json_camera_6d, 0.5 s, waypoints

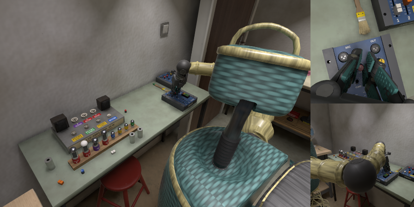R 137 -89 1283, -14 56 82, 96 -11 25, 13. Base. Camera 741, 5 -81 -59
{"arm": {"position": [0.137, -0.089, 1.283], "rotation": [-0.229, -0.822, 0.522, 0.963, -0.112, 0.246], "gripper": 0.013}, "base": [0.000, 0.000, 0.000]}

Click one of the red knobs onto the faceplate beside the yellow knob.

{"arm": {"position": [0.138, -0.088, 1.284], "rotation": [-0.232, -0.818, 0.526, 0.963, -0.118, 0.242], "gripper": 0.028}, "base": [0.000, 0.000, 0.000]}
